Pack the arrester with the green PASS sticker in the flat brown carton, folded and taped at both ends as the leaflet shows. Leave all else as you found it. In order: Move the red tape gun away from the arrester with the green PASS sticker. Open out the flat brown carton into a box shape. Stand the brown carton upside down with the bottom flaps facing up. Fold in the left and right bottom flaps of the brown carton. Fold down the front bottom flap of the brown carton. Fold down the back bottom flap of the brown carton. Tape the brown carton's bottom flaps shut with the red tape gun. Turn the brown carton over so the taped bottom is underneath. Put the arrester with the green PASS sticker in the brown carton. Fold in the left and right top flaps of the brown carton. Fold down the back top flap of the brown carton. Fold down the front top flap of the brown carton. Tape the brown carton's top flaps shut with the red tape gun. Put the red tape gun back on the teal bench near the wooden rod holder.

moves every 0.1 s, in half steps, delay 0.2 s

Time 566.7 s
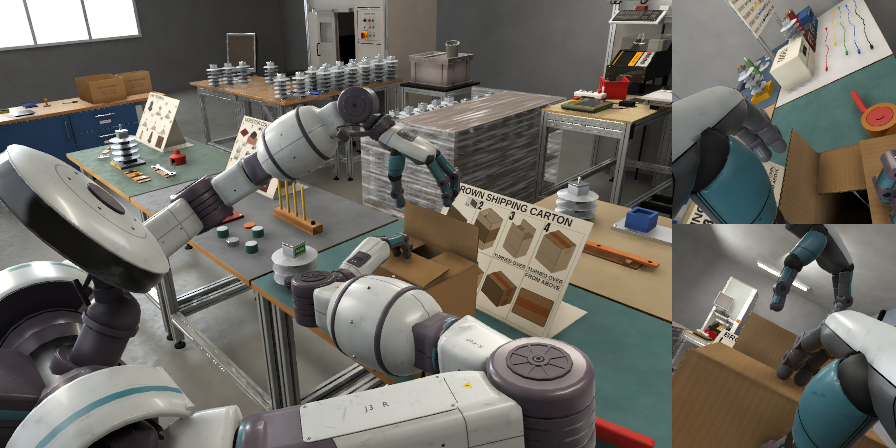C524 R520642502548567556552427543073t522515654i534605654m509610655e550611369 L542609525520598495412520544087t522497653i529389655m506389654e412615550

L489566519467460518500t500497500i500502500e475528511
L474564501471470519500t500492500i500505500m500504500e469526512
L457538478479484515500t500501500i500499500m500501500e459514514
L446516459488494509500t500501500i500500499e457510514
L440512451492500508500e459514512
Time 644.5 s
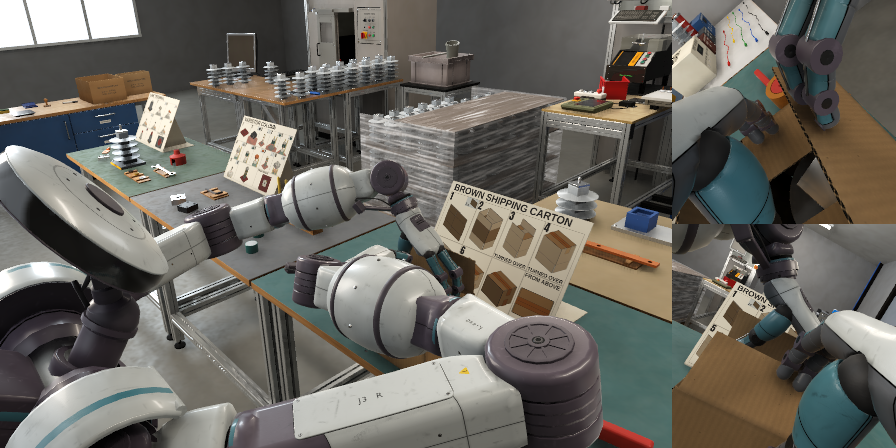C524 R518650497534583544567446551075t521509653i534606655m509602654e549603367 L541658516505600501440502580119t521525645i530360648m505360648e418632547

R503550512515498481500m500503501
R504526506 Lt504500501
Rm500498500
Rm500497500 Lm500504502
Rm500496500
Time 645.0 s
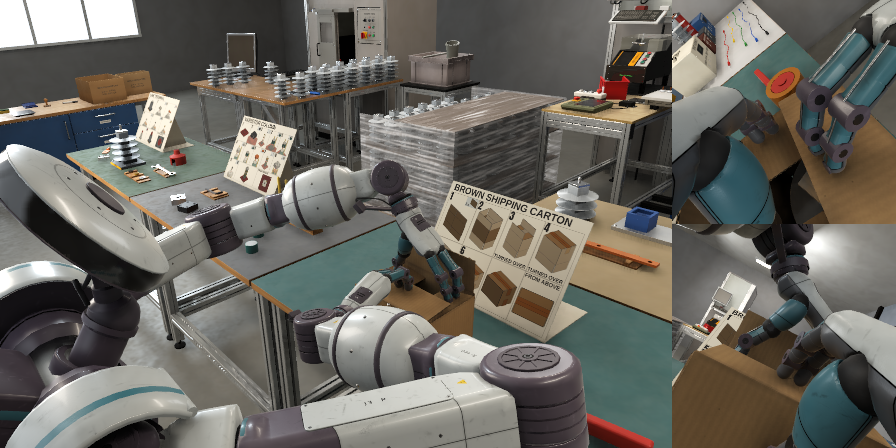C524 R520662502549567556553426542079t521509653i534606655m509611655e550616374 L541658516505600501440502580119t522525646i530360648m506360648e418631547

R504506504t500505501m499500500 L498492504498496498500t501497502i500505503
R506502506t501507500i500497500m500497499 L496450504498494494500t500493504i500508505m500506504
R506500506t501507500 L496408504499492488500t500490506i500511506m500509506
Rm500497500 L496384500499492484500t499489505i500511504m500510504
Rt500507500 L498392502497486486500t499489503i500511502m500510502e482460509
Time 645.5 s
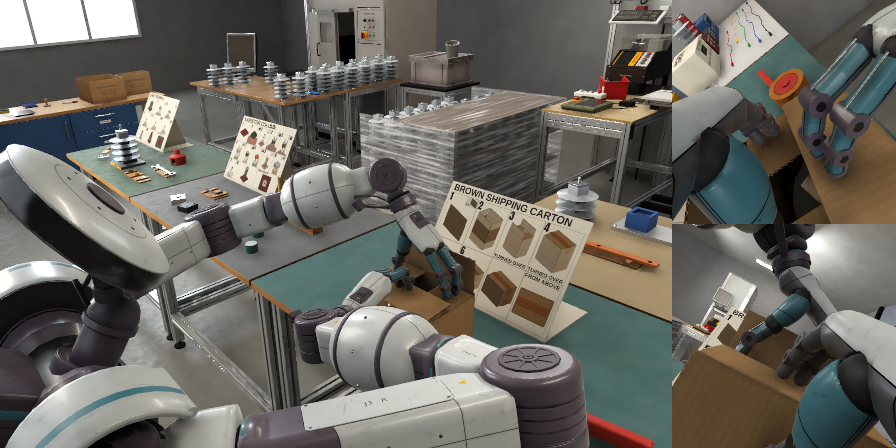C524 R520662502549567556553427542078t521511653i534606655m509611654e550616374 L541655517506600500439503579119t522522648i530363650m506363650e417630548

L501410512493478488500t500489502i500510501m500511501e477462511
Rt500507500i500498500m500497500 L509438524489466489500t500492501i500509500m500510500
L514472539484454491500t500497500i500509500m500511500
L518496545480446495500t500496500i500510500m499510500
L520506547480444495500t500494500i500510500m499511500
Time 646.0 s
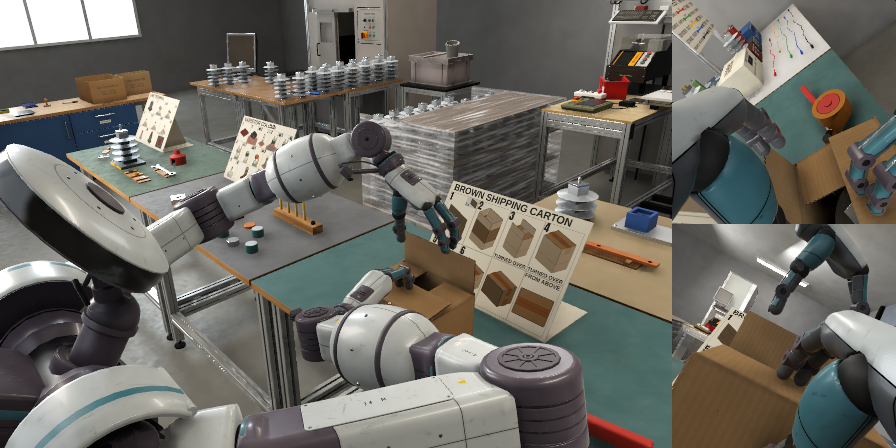C524 R521661503549568556553427543077t521511653i534605655m509610654e550615374 L542629520518598498425515564101t521504653i530384655m506381654e411621551

L516516543478446499500t500491500i500505500m500510500e461502514
L508536538474450507500t500490500i500504500m500505500
L496556530469456514500t500490500i500503500m500504500
L485568517467462520500t500490501i500509500m500505500
L470558498471472519500t500501500i500501500m500501500
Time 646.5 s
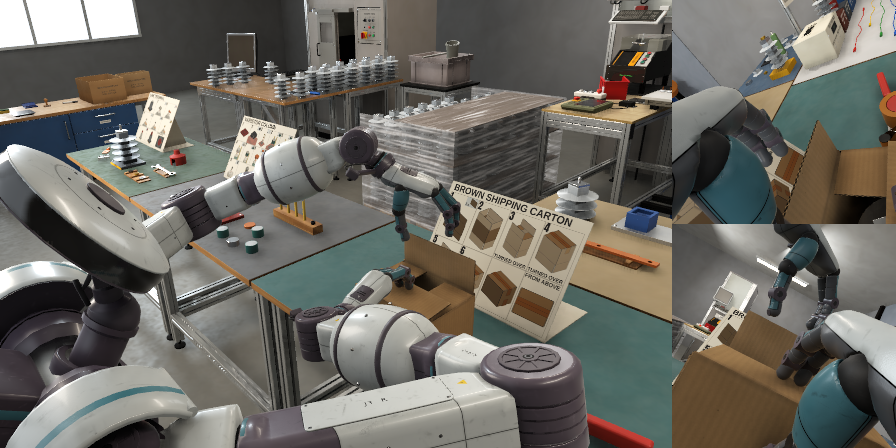C524 R521662503549568555553427543076t522511653i534605655m509610654e550615374 L545632529520597489406522525080t521494653i530394655m506395654e404622553

L453530476481486513500t500501500i500499500
L444514457490496507500t500500499m500499500e457504512
L440516451492500508500e455504512
L446532451488502509500e459510510
L454550458485504511500i502506500
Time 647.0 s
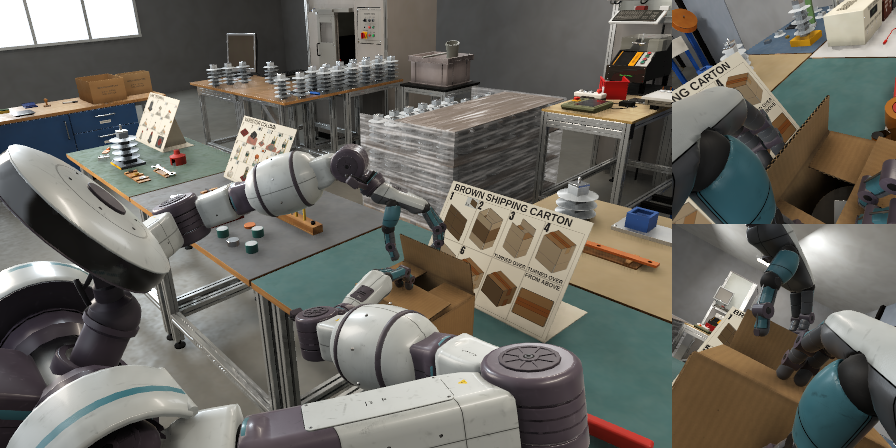C524 R521662503548568555553427543076t521511653i534605655m509610654e550615374 L536642526511596473401512501074t521489654i529393655m506397654e396627556

L471540475482496507500i502507500
L492510498476480497500i501505500
L499486518471466488500i500501500m501504500
L490486532469458486500i500499500m501505500
L480498537467456484500i500498500m500505500
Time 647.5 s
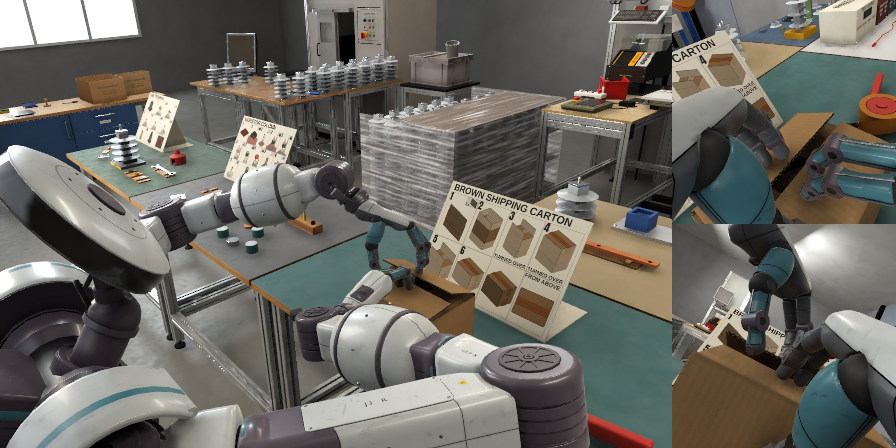C524 R521662503548568555553427543076t522511653i534605655m509610654e550616374 L527648518511591461401509494071t522487653i530399655m506393654e386631558

L474504539467454482500m500505500
L470514537467456482500m500505500e414520502
L470524533467458484500m499505500
R495486488498500504500 L475540523471468488500
R482454461492502510500e502460468 L481556511478480495500m499505499
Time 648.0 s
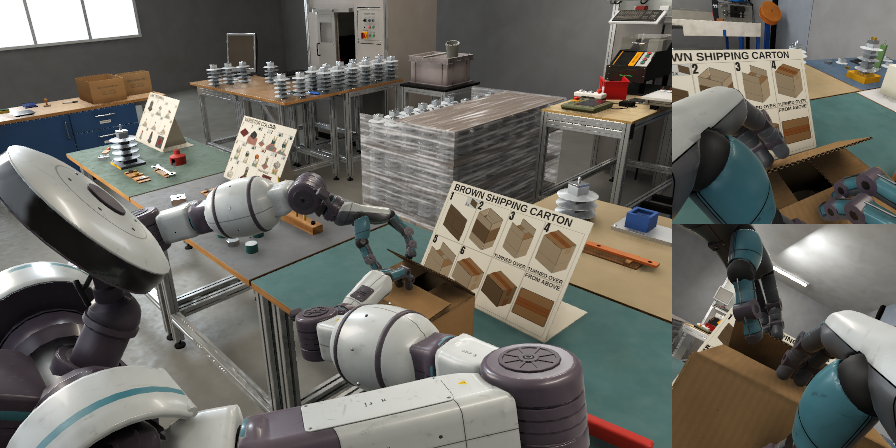C524 R521662503548568555553427543076t522511653i534605655m509610654e550615374 L523646527543573447414515451071t522487653i530397655m507396655e364637559

R493436436485502515500t500505500i499497500m500496500e499442436 L490554503488490499500
R528442423481500517500t500504500i499496500m500495500e499440394 L496536500m498504499
R566458421479498517500t500505500i500496500m500496500e495456362 Lt496501500e500502498
R588466424481496515500t500496500i501500500m500496500e488466351 L504518500500500504500t494503500m497505499
R594476427481496515500e481478357 Lt494503500
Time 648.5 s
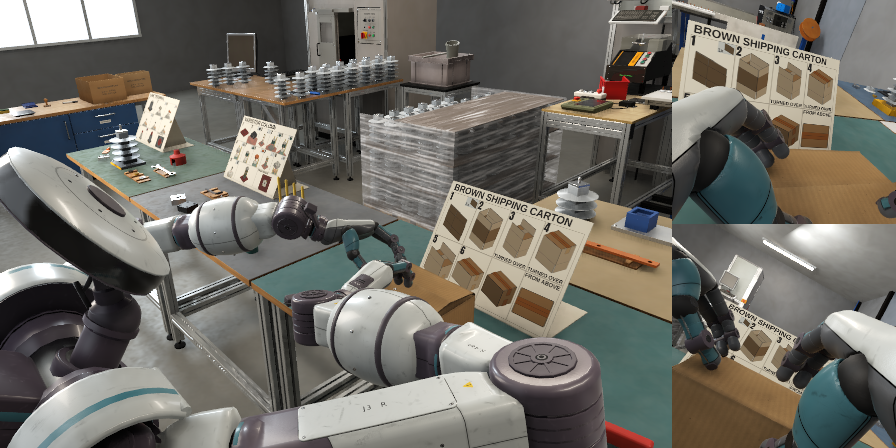C524 R522651490542577548560437549064t522519653i533601655m509605654e549604354 L520652529554563444422512439068t526485653i530397655m507397654e357641558

R596476431483496515500i500502500e475486369 Lt493503500
R598480433483496515500e472492380 Lt492504500m498504500
R599486435481496515500e471494398 Lt491504500
R603490437481496515500e472496414 Lt491505500m498503500
R603498439481496515500e475502433 Lt491505500
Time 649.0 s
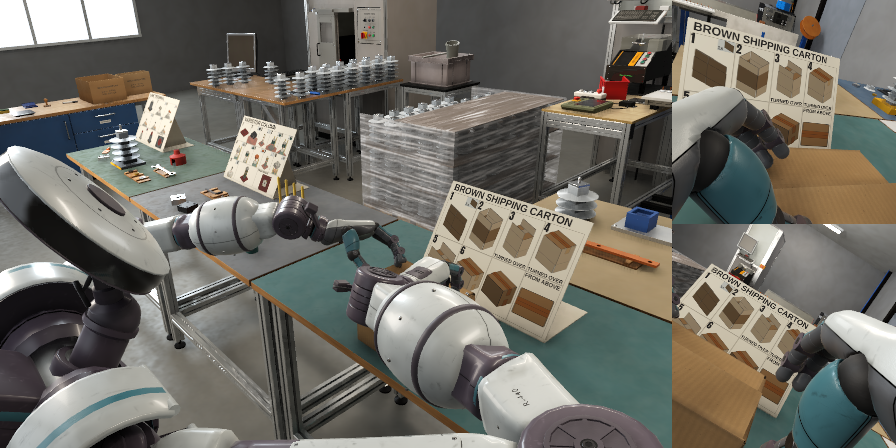C524 R542646473532587537564451559067t522515653i534602655m509602654e545601327 L520653529553563444422511439067t525485653i530397655m506397654e358642558

R605502443481496515500e479498445 Lt490506500
R607510445481496515500e484500461 Lt490506499
R607512449481496515500e489500475 Lt490507499
R609514449481498515500e495502488 Lt489507499m499502500
R607514449479498515500e498498496
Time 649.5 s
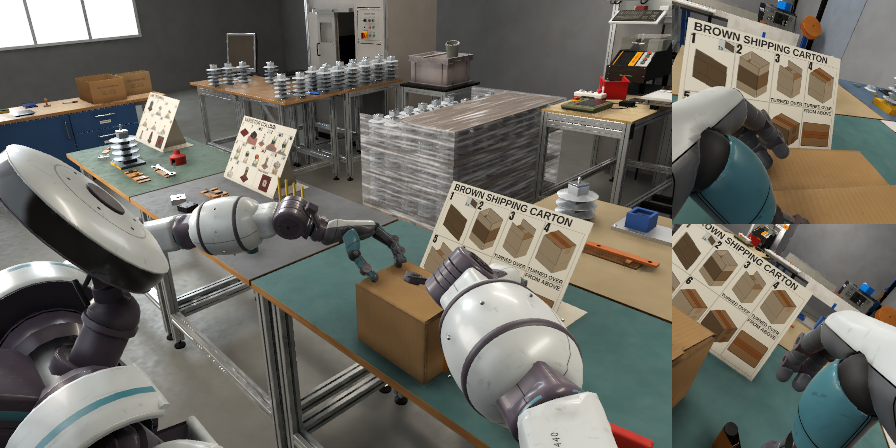C524 R567646457519595523567470568067t522515653i534602655m509602654e539601311 L520652529553563444422511439067t523485654i530397655m505398654e358641558

R607516449479496515500e503496510 Lt489507499
R607516451479496515500e505494514 Lm500501500
R607518451479496513500e509498522 Lt489507498
R584512460483498511500e511498527 Lm500501501
R545506478492498506500e505498514
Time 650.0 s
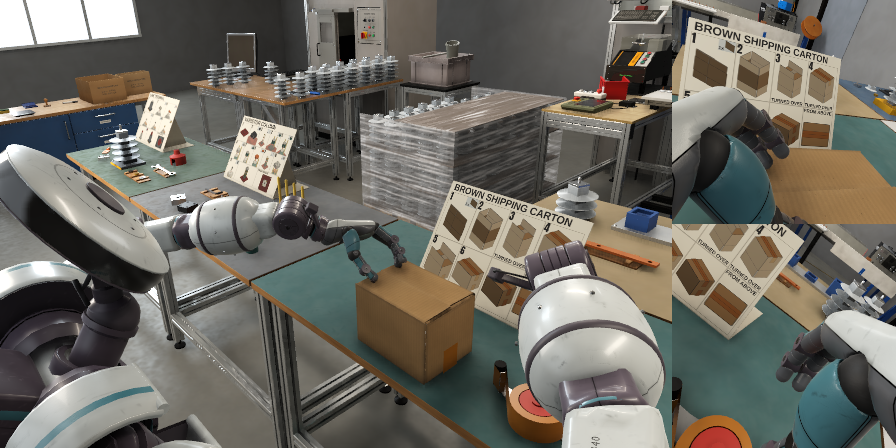C524 R593650444505600507567492574067t522515653i534602655m509602654e539600311 L520652529553563444422511438069t522486654i530397655m505398654e358641558

R512500497
L500516500
Lm499500500
R502508502t500502500i500498500m500498500 Lm499500500
R500542500t500505500i500495500m500495500
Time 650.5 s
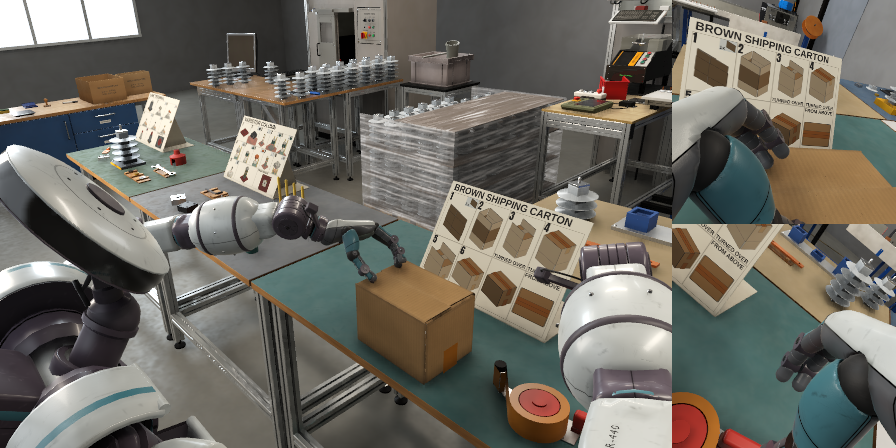C524 R604651438500600500566500575067t522515653i534602655m509602654e541600314 L520652529553563444422511438070t521488653i530397655m506397655e358641558

R498580500i500495500m500495500
R496606500i500499500m500499500e504530496
R498608502t500510499i500496500m500496499e504528498 Lm499500500
R498604502t500499500i500499500m500499500e506530502
R498600500t500505500i500496500m500495500e506532502 Lt491504499
